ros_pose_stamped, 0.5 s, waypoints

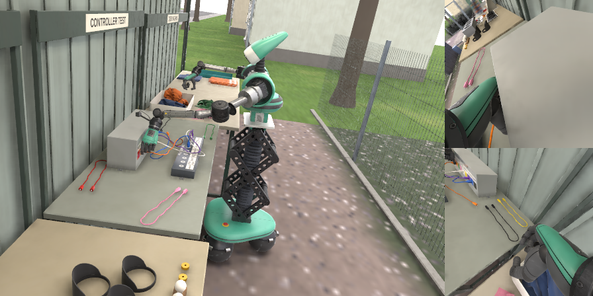R 485 -413 1037, -15 25 -96, 87 49 0, 16, tips 17 25 107, 17 68 108, 6 44 75, -10 41 66, -21 39 60. L 592 518 882, 17 -9 -98, -1 -100 9, 0, tips 13 -38 103, 18 -60 107, 7 -45 63, -10 -43 56, -22 -42 51. Base. Camera 197 2245 1646, -1 -93 -36, -99 -4 13
right_pose: {position: {x: 0.4851, y: -0.4129, z: 1.0366}, orientation: {x: -0.497, y: -0.855, z: -0.072, w: 0.127}}
right_gripper: {position: 0.0162}
right_thumb: {thumb_x: 0.0170, thumb_y: 0.0250, thumb_z: 0.1065}
right_index: {index_x: 0.0172, index_y: 0.0685, index_z: 0.1078}
right_middle: {middle_x: 0.0058, middle_y: 0.0438, middle_z: 0.0746}
right_ring: {ring_x: -0.0098, ring_y: 0.0405, ring_z: 0.0661}
right_little: {little_x: -0.0215, little_y: 0.0392, little_z: 0.0596}
left_pose: {position: {x: 0.5916, y: 0.5179, z: 0.8818}, orientation: {x: 0.995, y: -0.003, z: 0.085, w: 0.045}}
left_gripper: {position: 0.0000}
left_thumb: {thumb_x: 0.0130, thumb_y: -0.0376, thumb_z: 0.1030}
left_index: {index_x: 0.0182, index_y: -0.0597, index_z: 0.1074}
left_middle: {middle_x: 0.0066, middle_y: -0.0449, middle_z: 0.0627}
left_ring: {ring_x: -0.0104, ring_y: -0.0430, ring_z: 0.0562}
left_little: {little_x: -0.0222, little_y: -0.0421, little_z: 0.0509}
base: {forward: 0.0000, left: 0.0000, turn_left: 0.000}

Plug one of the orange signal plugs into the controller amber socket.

right_pose: {position: {x: 0.4882, y: -0.4129, z: 1.0351}, orientation: {x: -0.497, y: -0.855, z: -0.071, w: 0.129}}
right_gripper: {position: 0.0160}
right_thumb: {thumb_x: 0.0162, thumb_y: 0.0251, thumb_z: 0.1064}
right_index: {index_x: 0.0171, index_y: 0.0682, index_z: 0.1077}
right_middle: {middle_x: 0.0056, middle_y: 0.0438, middle_z: 0.0753}
right_ring: {ring_x: -0.0098, ring_y: 0.0405, ring_z: 0.0658}
right_little: {little_x: -0.0211, little_y: 0.0395, little_z: 0.0587}
left_pose: {position: {x: 0.6029, y: 0.5085, z: 0.8831}, orientation: {x: 0.995, y: -0.012, z: 0.086, w: 0.048}}
left_thumb: {thumb_x: 0.0200, thumb_y: -0.0557, thumb_z: 0.0917}
left_index: {index_x: 0.0234, index_y: -0.0363, index_z: 0.0912}
left_middle: {middle_x: 0.0066, middle_y: -0.0450, middle_z: 0.0627}
left_ring: {ring_x: -0.0107, ring_y: -0.0425, ring_z: 0.0560}
left_little: {little_x: -0.0218, little_y: -0.0421, little_z: 0.0508}
